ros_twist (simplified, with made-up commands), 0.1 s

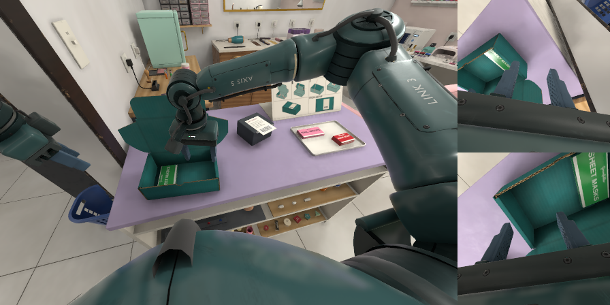R 429 -16 122, 7 -2 -100, 32 95 0, 68. L 428 269 188, 24 -17 -95, 76 65 8, 44. Base. Head -14 46. Camera 108 -20 458, 68 -17 -72, -25 -97 0

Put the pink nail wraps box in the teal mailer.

right_twist: {linear: {x: -0.051, y: -0.269, z: 0.000}, angular: {x: -0.02, y: -0.17, z: -0.49}}
right_gripper: {position: 0.070}
left_twist: {linear: {x: 0.000, y: 0.000, z: 0.000}, angular: {x: 0.00, y: 0.00, z: 0.00}}
left_gripper: {position: 0.044}
cmd_vel: {linear: {x: 0.000, y: 0.000}, angular: {z: 0.00}}
head: {pan: 0.00, tilt: 0.00}
